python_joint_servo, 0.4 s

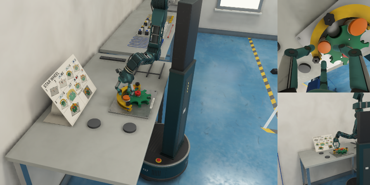R joints -94 8 105 -31 -87 -132, 107 382 109, 0 0 -100, -76 -66 0, 59, tips 0 -38 153, 33 19 153, -33 19 153. Torso joints 820. Base. Camera -634 1573 1053, 40 -73 -56, -87 -49 2
arm.servo_j([-1.648, 0.137, 1.830, -0.542, -1.513, -2.303])
arm.gripper.move(0.059)
arm.move_thumb(0.000, -0.038, 0.153)
arm.move_index(0.033, 0.019, 0.153)
arm.move_middle(-0.033, 0.019, 0.153)
torso.move(0.820)
base.move(0.000, 0.000, 0.000)

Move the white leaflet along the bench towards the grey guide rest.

arm.servo_j([-1.657, 0.138, 1.829, -0.548, -1.516, -2.296])
arm.gripper.move(0.058)
arm.move_thumb(0.000, -0.037, 0.152)
arm.move_index(0.032, 0.019, 0.153)
base.move(-0.041, 0.000, -0.004)
